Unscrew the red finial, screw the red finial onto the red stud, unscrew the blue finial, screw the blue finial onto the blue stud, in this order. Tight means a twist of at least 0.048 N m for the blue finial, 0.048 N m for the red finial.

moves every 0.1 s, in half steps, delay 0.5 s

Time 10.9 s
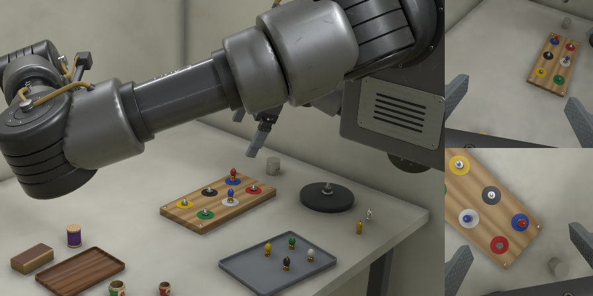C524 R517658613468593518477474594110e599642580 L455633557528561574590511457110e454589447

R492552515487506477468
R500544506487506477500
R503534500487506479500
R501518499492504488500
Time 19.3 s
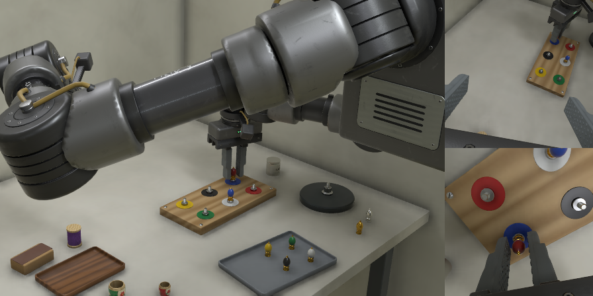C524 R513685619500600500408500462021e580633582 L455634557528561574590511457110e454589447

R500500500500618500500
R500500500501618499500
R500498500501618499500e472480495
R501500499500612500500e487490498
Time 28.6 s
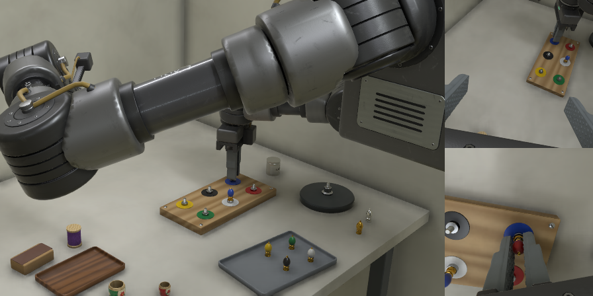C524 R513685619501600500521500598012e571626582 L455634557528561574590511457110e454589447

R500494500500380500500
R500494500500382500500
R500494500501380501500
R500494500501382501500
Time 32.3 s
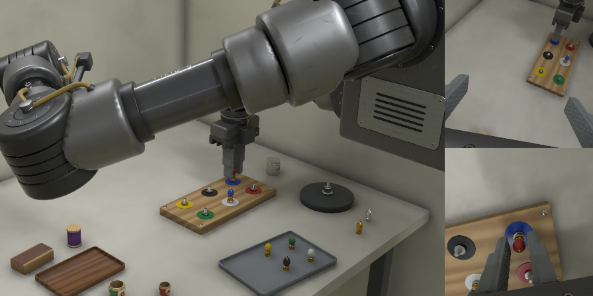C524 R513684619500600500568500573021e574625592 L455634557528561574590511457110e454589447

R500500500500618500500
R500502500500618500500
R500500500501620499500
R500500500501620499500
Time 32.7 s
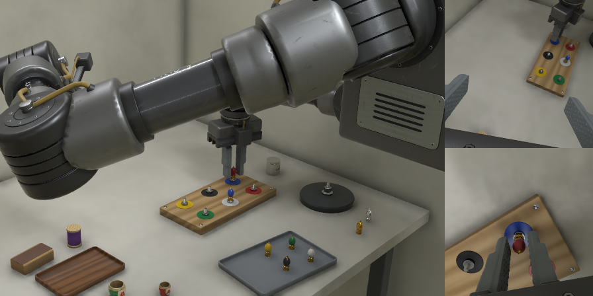C524 R513684619500600499595500530021e576629587 L455634557528561574590511457110e454589447

R500500500500618500500
R500500500500618500500
R500500500500618500500
R503500500500618500500
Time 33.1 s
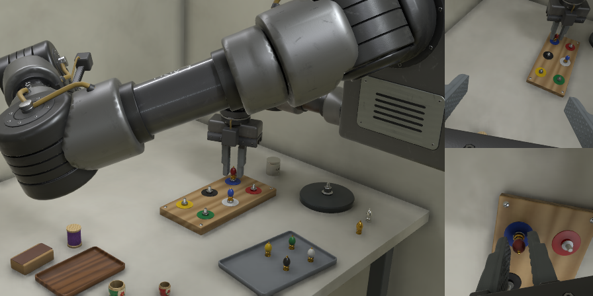C524 R513684619500600499591500459021e578631584 L455634557528561574590511457110e454589447

R503502500500618500500
R500500500501618499500
R499500501501620499500
R500500500500620500500
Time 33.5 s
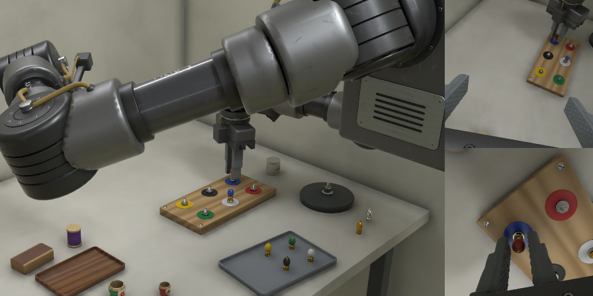C524 R513684619500600499530499405021e580633582 L455634557528561574590511457110e454589447

R500500500500620500500
R500500500500618500500
R500500500500618500500
R500500500500618500500
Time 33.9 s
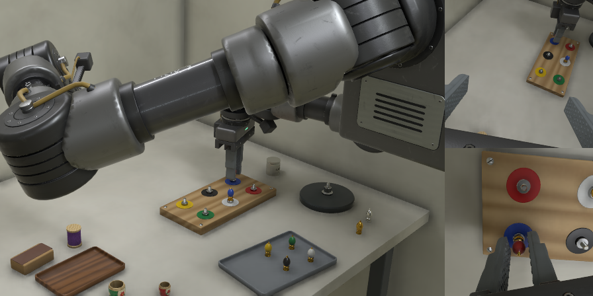C524 R513684619500600500450500414021e581634582 L455634557528561574590511457110e454589447

R500500500500618500500
R500500500501618499500
R501500499501620499500
R500498500500618500500
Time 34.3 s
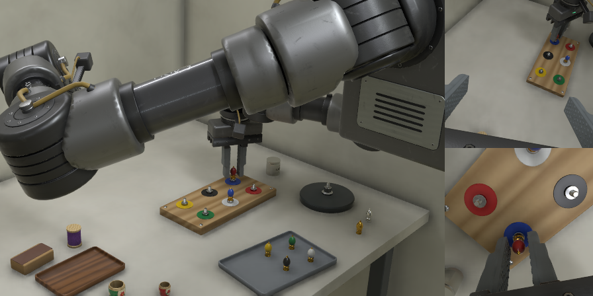C524 R513684619500600500400500491021e579632582 L455634557528561574590511457110e454589447

R500500500500618500500
R500500500500618500500
R501500499500618500500e482486497
R499500499500594500500e497498500
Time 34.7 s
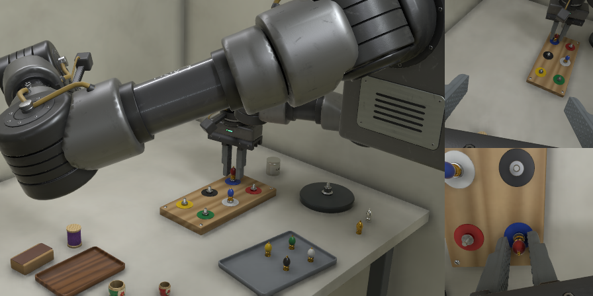C524 R513685619500600500420500560021e576630583 L455634557528561574590511457110e454589447

R501500501500550497500
R501500501
hold
R500500500500500500479
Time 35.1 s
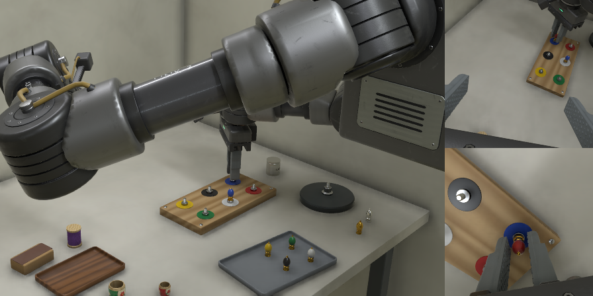C524 R513684619500600500501500600021e569625582 L455634557528561574590511457110e454589447

hold
hold
hold
R501500499
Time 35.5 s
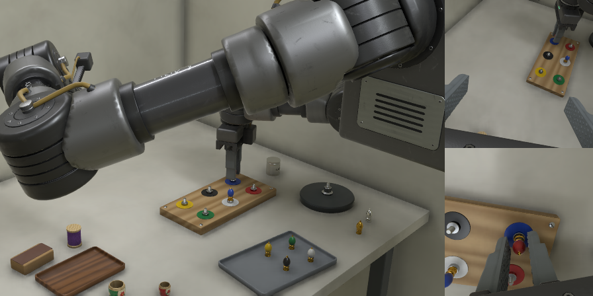C524 R513684619501600500533500594021e569625582 L455633557528561574590511457110e454589447

hold
R501500499500474500500
R500498500500430500500
R500498500500396500500
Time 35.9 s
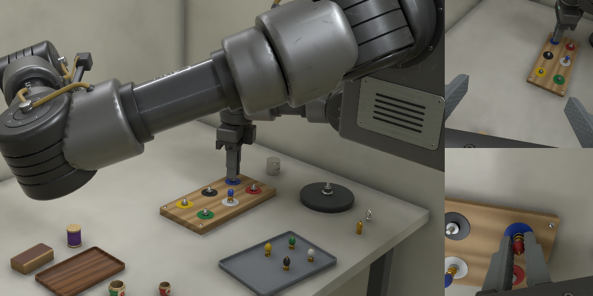C524 R513684619501600500533500594013e569625582 L455634557528561574590511457110e454589447

R500498500500382500500
R500496500500378500500
R500496500500380500500
R500496500500380500500
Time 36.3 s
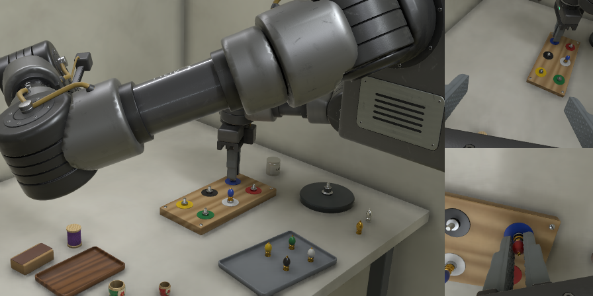C524 R513684619501600500513500599012e571627582 L455634557528561574590511457110e454589447

R500494500500380500500
R500494500500380500500
R500494500500380500500
R500494500500382500500
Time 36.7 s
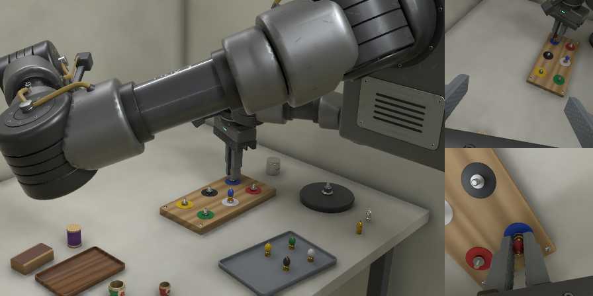C524 R513684619501600500444500583012e575630583 L455634557528561574590511457110e454589447

R500494500500382500500
R500494500500382500500
R500494500500380500500
R500494500500380500500
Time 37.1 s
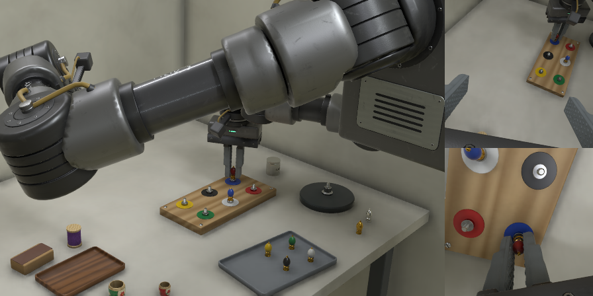C524 R513684619500600500400500502012e580633582 L455634558528561574590511457110e454589447

R500494500500380500500
R500494500500382500500
R500494500500382500500
R500494500501382501500
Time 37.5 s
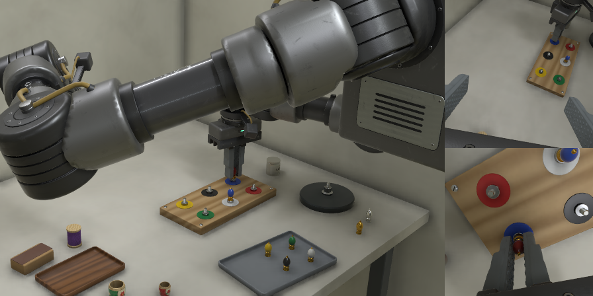C524 R513684619500600500431500428012e581634582 L455634558528561574590511457110e454589447

R500494500501382501500
R500494500500380500500
R500494500500380500500
R500494500500382500500
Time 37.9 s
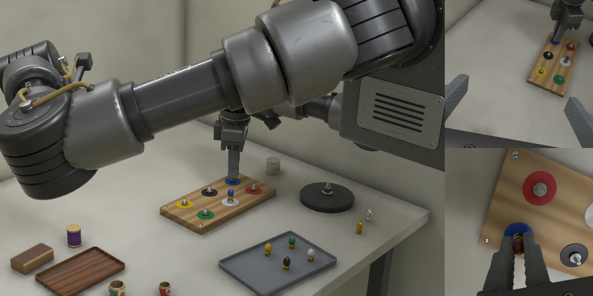C524 R513684619500600499497499400012e581634582 L455634558528561574590511457110e454589447

R500494500501380501500
R500494500501380501500
R500494500501382501500e483472532
R501494499500382500500e484474530
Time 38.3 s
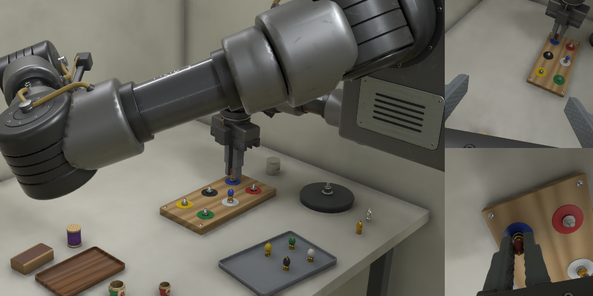C524 R513684619500600499579499439012e578631584 L455634558528561574590511457110e454589447

R501494499500382500500e491486514
R501494499500408500500e497498500
R501494499500450500500
hold
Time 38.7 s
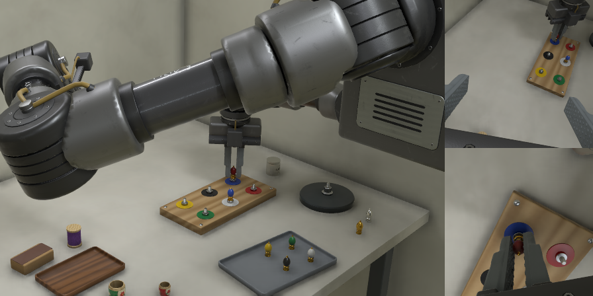C524 R513684619500600500598500518012e575627589 L455634558528561574590511457110e454589447

hold
hold
R501494499500500500510
R501494499500500500509
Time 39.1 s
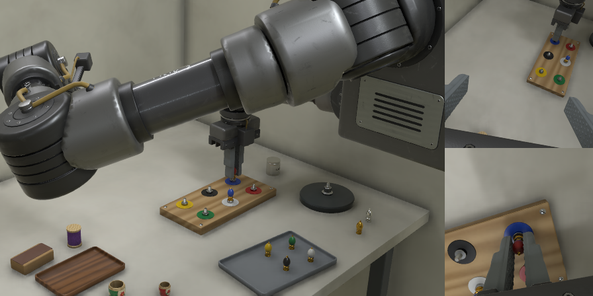C524 R513684619500600499570500571012e574625591 L455634558528561574590511457110e454589447

hold
R500498497
R500502500500526500500
R499502501500570500500
R500502500500606500500
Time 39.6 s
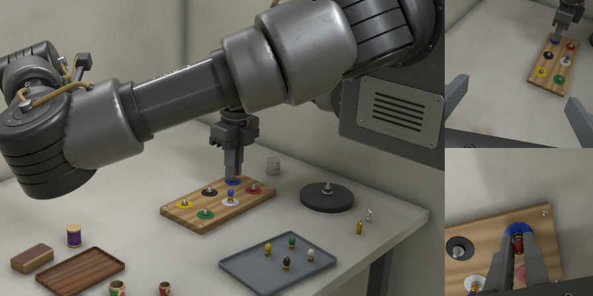C524 R513684619500600499568500573012e574625591 L455634558528561574590511457110e454589447

R501502499500618500500
R503500500501618499500
R501500499501620499500
R500500500500618500500
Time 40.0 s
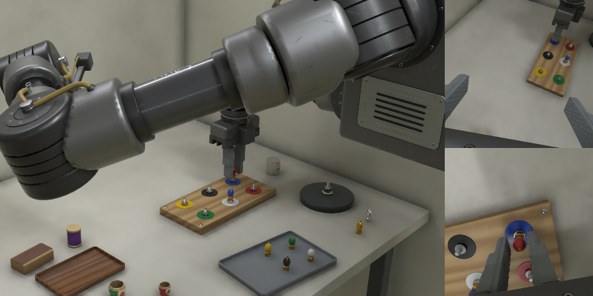C524 R513683619500600500572500570021e574625591 L455634557528561574590511457110e454589447

R500502500500618500500
R500500500500618500500
R501500499500620500500
R500500500501618501500
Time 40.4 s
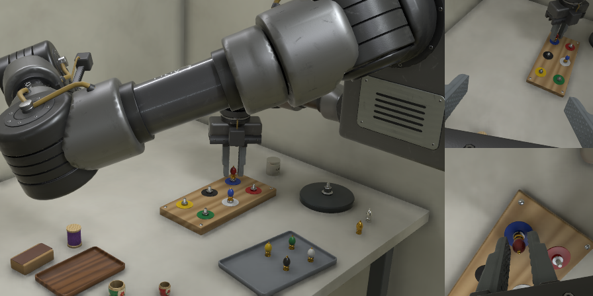C524 R513684619500600500599500489021e578630585 L455634557528561574590511457110e454589447

R500500500501618499500
R500500500501618499500
R501500501500620500500
R501502501500620500500
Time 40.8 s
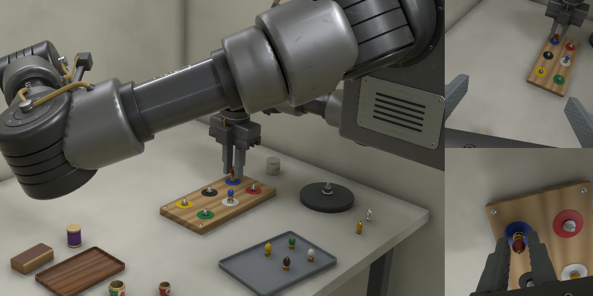C524 R513684619500600499558499419021e580633582 L455634557528561574590511457110e454589447

R500500500500618500500
R500498500500618500500
R500500500500618500500
R500500500500618500500
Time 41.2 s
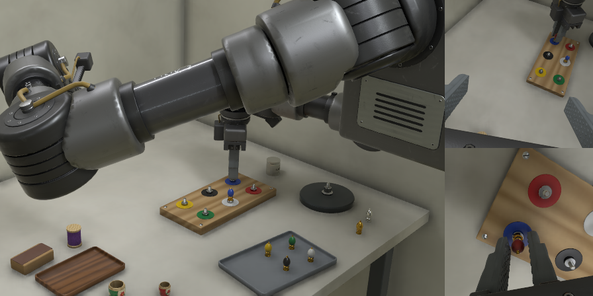C524 R513684619500600500479500402021e581634582 L455634557528561574590511457110e454589447

R500500500500620500500
R500500500500620500500
R500500500500620500500
R500500500500618500500
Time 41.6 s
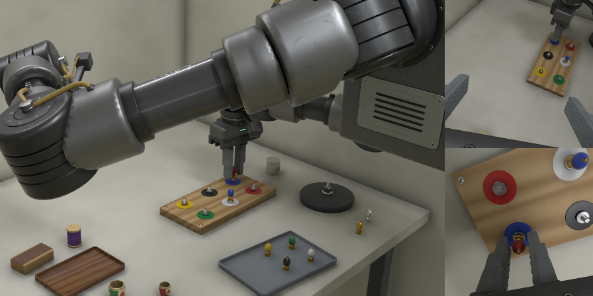C524 R513684619500600500419500442021e581633582 L455634557528561574590511457110e454589447

R500500500501618499500
R500500500501618499500
R501500499500618500500
R500500500500620500500e469478495
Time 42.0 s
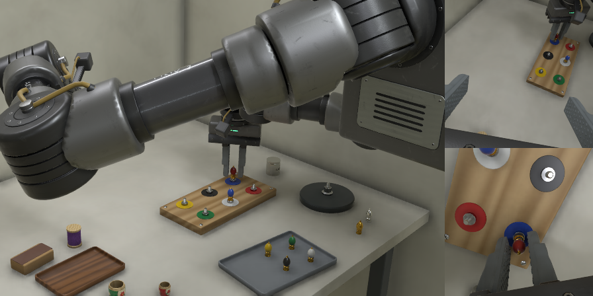C524 R513684619500600500402500522021e578632582 L455634557528561574590511457110e454589447

R500500500499620499500e479486497
R500500500499592499500e492494499
R501500499500548500500
hold
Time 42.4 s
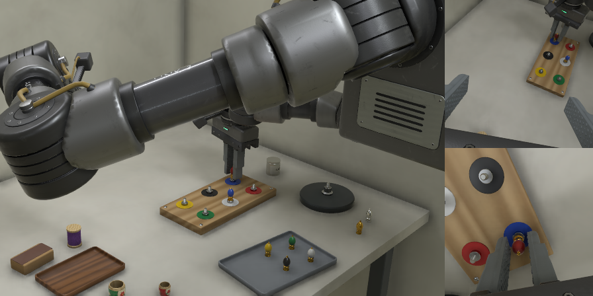C524 R513684619500600501451500587021e573628583 L455634557528561574590511457110e454589447

hold
R500500500500500500479
hold
hold
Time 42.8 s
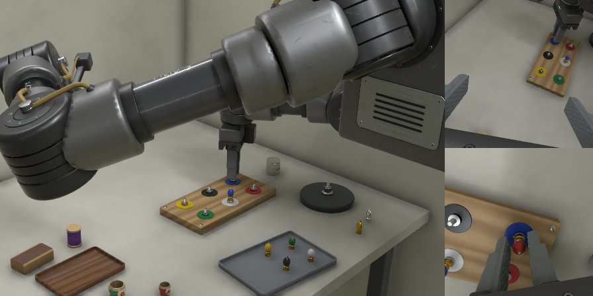C524 R513684619500600500530500595021e569625582 L455634557528561574590511457110e454589447

R500500500500498500500
R500498500500474500500
R500498500500430500500
R500498500500396500500
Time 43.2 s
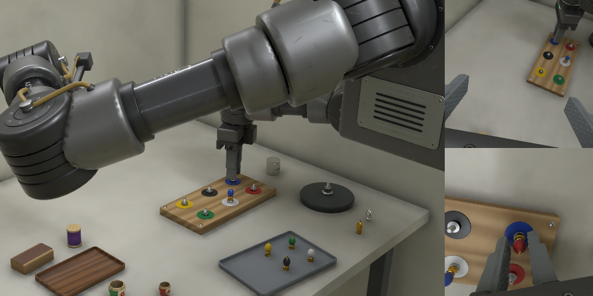C524 R513684619500600500533500594020e569625582 L455634557528561574590511457110e454589447

R500496500500382500500
R500496500500380500500
R500494500500382500500
R499494499500382500500
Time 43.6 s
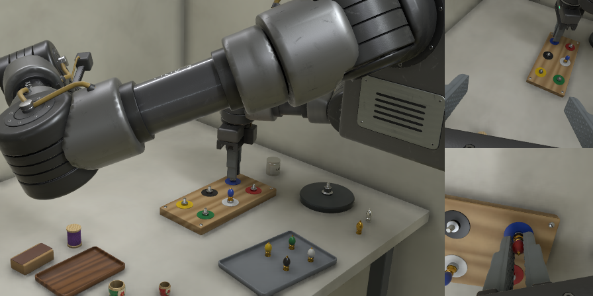C524 R513684619500600500521500598012e571627582 L455634557528561574590511457110e454589447

R499494499500382500500
R499494499500382500500
R499494499500382500500
R499494499500382500500
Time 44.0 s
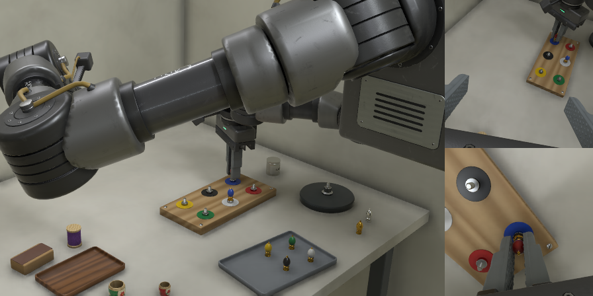C524 R513684619500600500452500588012e576630583 L455634558528561574590511457110e454589447

R500494497500382500500
R501494499500380500500
R501494499500380500500
R501494499500382500500
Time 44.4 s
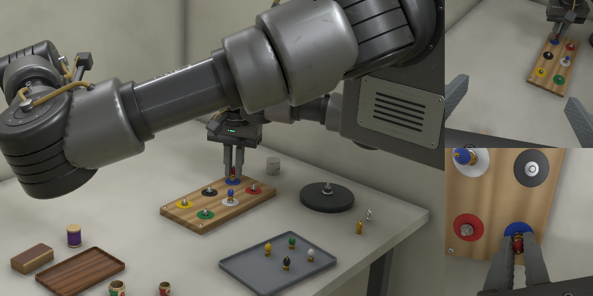C524 R513684619500600500403500523012e579632582 L455634558528561574590511457110e454589447

R501494499500382500500
R501494499500382500500
R501494499500382500500
R501494499500380500500
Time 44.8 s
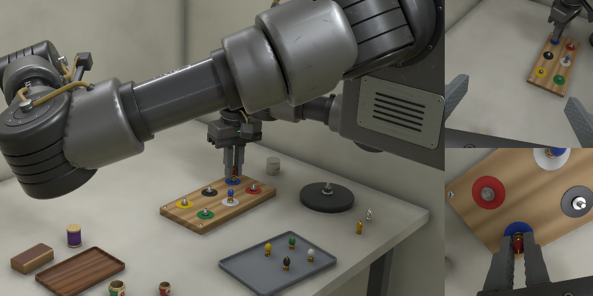C524 R513684619500600500424500435012e581634582 L455634558528561574590511457110e454589447

R501494499500380500500
R501494499500380500500
R500494500500382500500
R500494500500380500500
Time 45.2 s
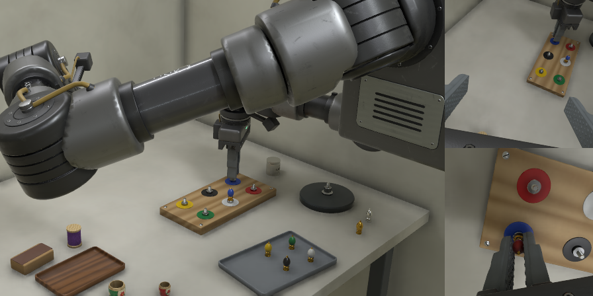C524 R513684619500600500497500400012e580633582 L455634558528561574590511457110e454589447

R500494500501380501500
R500494500501382501500
R500494500501382501500
R500494500500382500500
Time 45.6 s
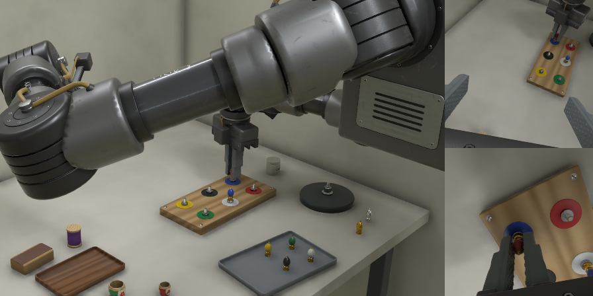C524 R513684619500600499565500424012e579632583 L455634558528561574590511457110e454589447

R500494500500382500500e491486514
R500494500500408500500e497498500
R500494500501452501500
hold
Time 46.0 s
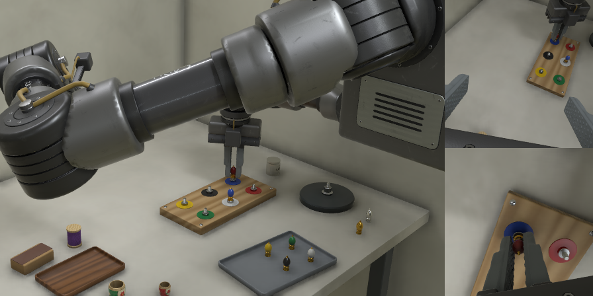C524 R513684619500600499600500498012e576628587 L455634558528561574590511457110e454589447

R500494500500498500500
hold
hold
R500494500500500500510
